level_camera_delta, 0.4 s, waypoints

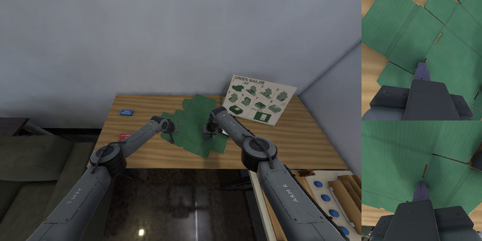R 180 811 383, -14 99 0, 99 14 -1, 0. L -51 807 433, 14 91 39, 99 -13 -6, 0. Base. Head 0 57. Camera 828, 0 84 54, 100 0 0

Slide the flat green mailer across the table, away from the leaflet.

R485508481500500500505 L486508481500500500501 B500500500 E501500
